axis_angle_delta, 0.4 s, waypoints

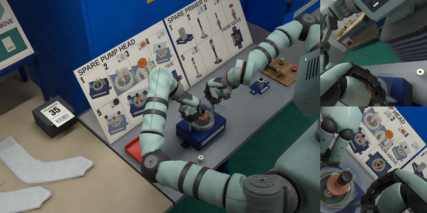R 477 -67 131, 0 0 -100, 100 -1 0, 20, tips 13 23 104, 20 56 105, 5 56 106. L 478 54 131, 0 0 -100, 64 77 0, 18, tips 13 -24 104, 20 -54 105, 5 -56 104. Base. Camera -151 780 1160, 51 -48 -71, -70 -71 -3

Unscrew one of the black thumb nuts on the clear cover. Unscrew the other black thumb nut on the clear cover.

right position: -0.1 -0.1 0.0; rotation: -0.01 0.00 1.00 44.6; gripper: 0.3; thumb: 0.5 3.8 -2.0; index: -0.2 -2.0 -0.7; middle: -0.1 -2.2 -1.1
left position: 0.0 0.0 0.1; rotation: 0.01 0.00 1.00 44.8; gripper: 0.1; thumb: 0.7 -4.2 -2.5; index: -0.4 2.1 -0.9; middle: -0.1 2.2 -1.1
